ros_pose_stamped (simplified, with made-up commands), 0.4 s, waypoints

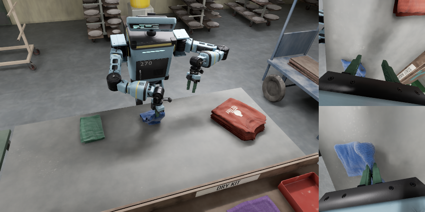R 495 -64 920, -8 -1 -100, 97 22 -8, 6. L 410 217 1034, 30 -19 -93, 94 21 26, 60. Base. Camera 1590 -373 2004, -72 21 -66, 26 96 3
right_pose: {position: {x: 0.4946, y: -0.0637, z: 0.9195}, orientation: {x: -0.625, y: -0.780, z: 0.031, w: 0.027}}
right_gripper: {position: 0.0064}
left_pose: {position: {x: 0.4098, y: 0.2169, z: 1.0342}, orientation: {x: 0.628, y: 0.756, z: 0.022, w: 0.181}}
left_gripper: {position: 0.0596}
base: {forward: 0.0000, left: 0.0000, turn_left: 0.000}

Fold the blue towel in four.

right_pose: {position: {x: 0.5298, y: -0.0559, z: 0.8900}, orientation: {x: -0.624, y: -0.780, z: 0.039, w: 0.033}}
right_gripper: {position: 0.0056}
left_pose: {position: {x: 0.4098, y: 0.2170, z: 1.0340}, orientation: {x: 0.628, y: 0.756, z: 0.021, w: 0.181}}
base: {forward: 0.0000, left: -0.0001, turn_left: 0.000}
